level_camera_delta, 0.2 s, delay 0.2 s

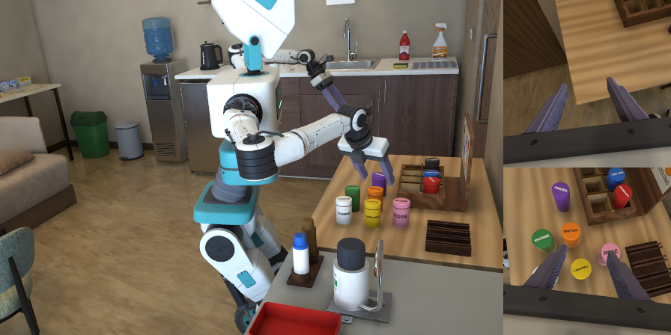R 323 509 1206, 38 82 42, 74 0 -67, 72. L 338 449 1817, 51 82 -27, -46 0 -89, 70. Base. Camera 1459, -3 35 94, 100 8 0

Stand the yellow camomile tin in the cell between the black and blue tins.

R467537468500492501500 L500500500500500500500 B500500500
